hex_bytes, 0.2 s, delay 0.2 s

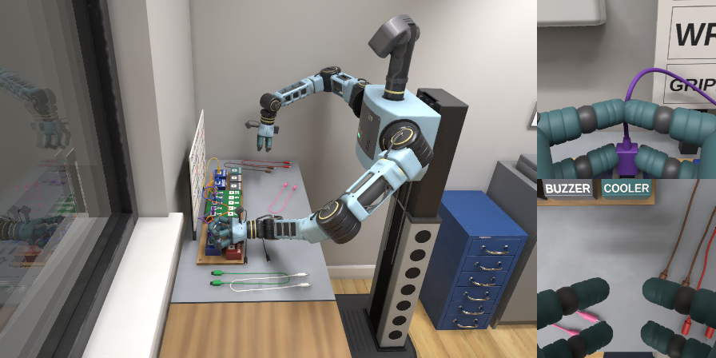R 1 719 1554, -12 99 -1, -6 0 100, 20, tips 19 -18 109, 19 18 109, -19 18 109, -19 -18 109. L -175 770 1028, -100 4 -8, -8 3 100, 0, tips 19 4 108, 19 -6 108, -19 -12 107, -19 13 106. Base. Camera 854, 2 48 88, 100 -4 0

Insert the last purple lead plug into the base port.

800800800800800800D1A8008008008008008008008008008008008007D77FE80F7E37AD7E8FFF800800800800800800800800800800800800800800800
